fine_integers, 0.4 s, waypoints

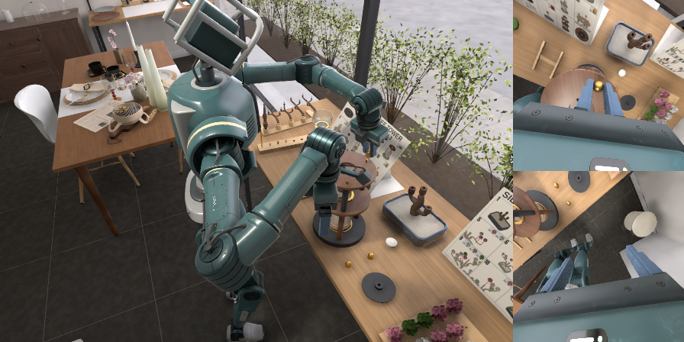R 268 -369 431, 0 0 -100, -12 -99 0, 97. L 513 -64 352, 21 12 -97, 48 -88 0, 20. Base. Camera 97 -899 1053, 4 75 -66, 99 -11 -7
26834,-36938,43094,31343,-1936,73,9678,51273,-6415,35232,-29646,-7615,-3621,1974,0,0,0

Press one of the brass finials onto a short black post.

26830,-36939,43091,31345,-1938,71,9678,51218,-6492,35429,-29647,-7607,-3618,985,3,-14,-3
